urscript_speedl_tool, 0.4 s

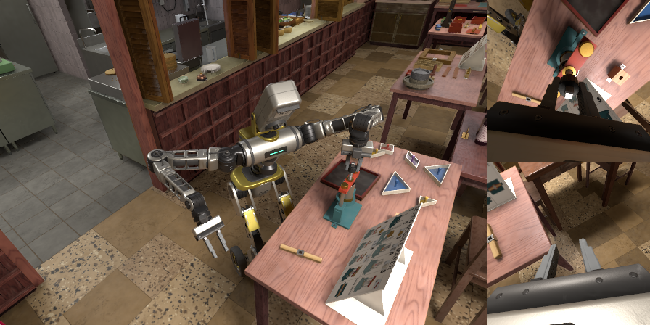R -141 895 651, 44 64 -63, -82 0 -57, 38. L 401 743 921, -1 100 0, 96 0 -28, 31. Base. Camera 1009, -4 60 80, 100 6 0

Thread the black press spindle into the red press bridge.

speedl(in_tool([0.000, 0.000, 0.000, 0.00, 0.00, 0.00]), a=5) # right
rq_move(167) # right
speedl(in_tool([0.000, 0.000, 0.000, 0.00, 0.00, 0.00]), a=5) # left
rq_move(148) # left
set_base([0.000, 0.000, 0.000])
